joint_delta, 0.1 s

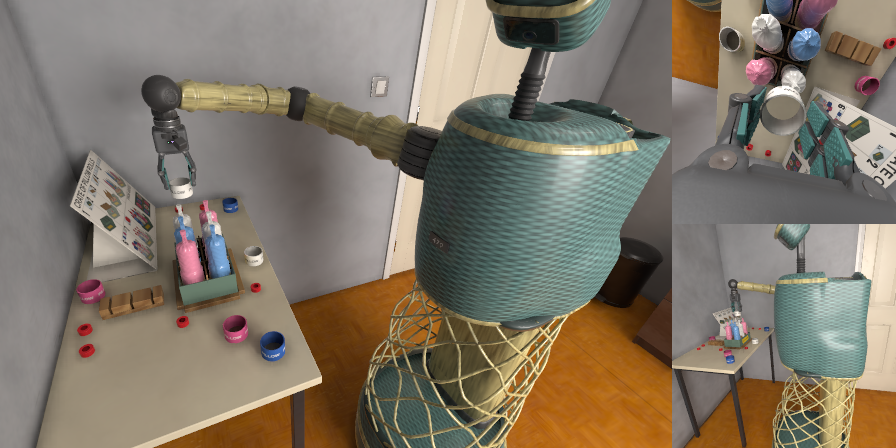R joints 101 76 91 101 95 101 -60, 669 -554 298, 1 0 -100, 100 -9 0, 56. Torso joints 617. Base. Camera 743 433 737, -44 -72 -54, -87 49 5

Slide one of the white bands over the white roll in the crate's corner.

R499482494493503490512492 B500500500
